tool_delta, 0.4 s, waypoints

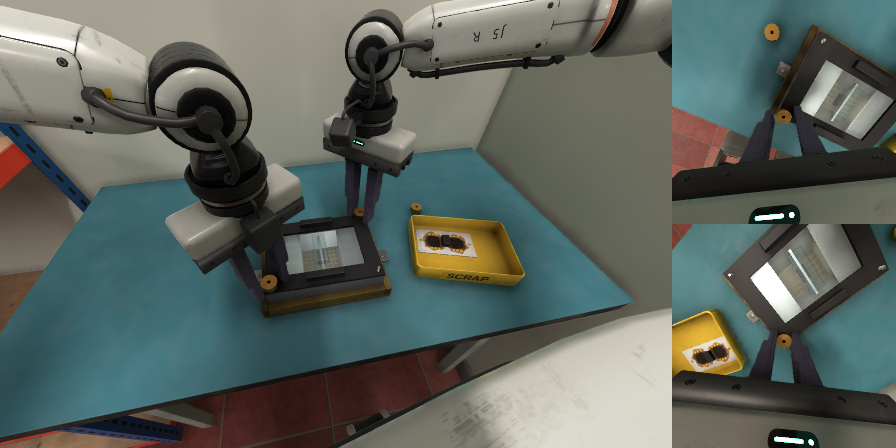R 46 332 343, 0 100 0, -81 0 58, 23. L -98 332 194, 0 100 0, 70 0 72, 33. Base. Camera 405, 0 73 68, 100 0 0

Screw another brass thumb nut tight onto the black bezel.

R500500500500500581515 L500500500500500420481
